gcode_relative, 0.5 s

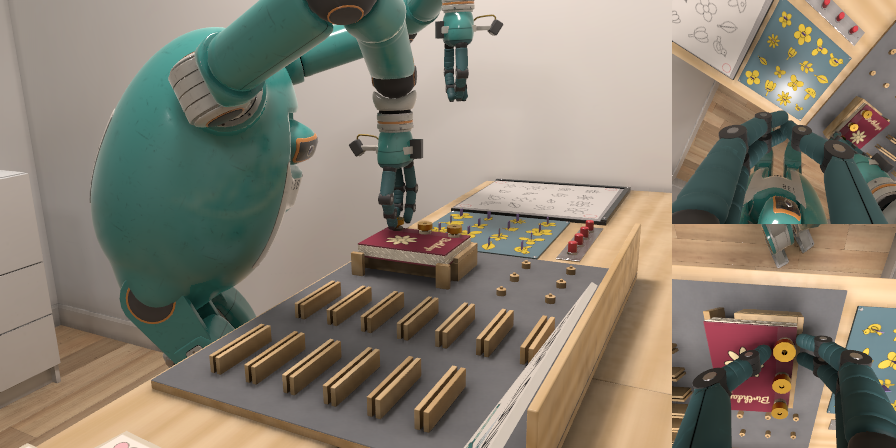R 325 -206 88, 0 -1 -100, 44 90 -1, 27, tips 0 -23 145, 12 21 147, -12 21 146. L 468 -18 276, 0 0 -100, -1 -100 0, 0, tips 0 5 144, 12 -4 147, -12 -4 147. Base. Camera 208 -1293 375, 1 97 -26, 100 -2 -5

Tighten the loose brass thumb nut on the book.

T1 G91 G1 X0.7 Y0.3 Z0.1 A0.8 B0.5 C64.0 S27.4
